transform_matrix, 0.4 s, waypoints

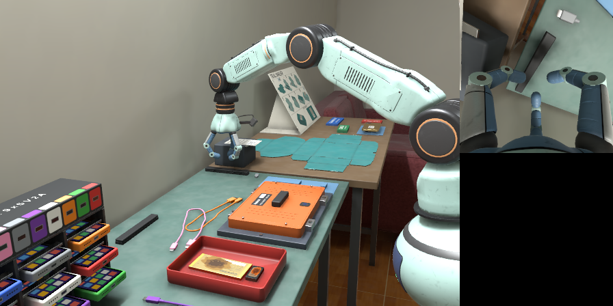R 573 -269 52, 0 0 -100, 3 100 0, 38, tips 0 -27 133, 23 14 133, -24 13 133. Base. Camera 43 994 445, 37 -89 -26, -93 -37 -3
matrix: -1.000 0.027 0.001 0.573 0.027 1.000 0.005 -0.269 -0.001 0.005 -1.000 0.052; gripper: 0.038; thumb: 0.000 -0.027 0.133; index: 0.023 0.014 0.133; middle: -0.024 0.013 0.133
base: 0.000 0.000 0.000

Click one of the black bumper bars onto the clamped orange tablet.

matrix: -1.000 0.009 0.008 0.577 0.009 1.000 -0.007 -0.274 -0.008 -0.006 -1.000 0.022; thumb: 0.000 -0.028 0.132; index: 0.023 0.013 0.133; middle: -0.024 0.014 0.132
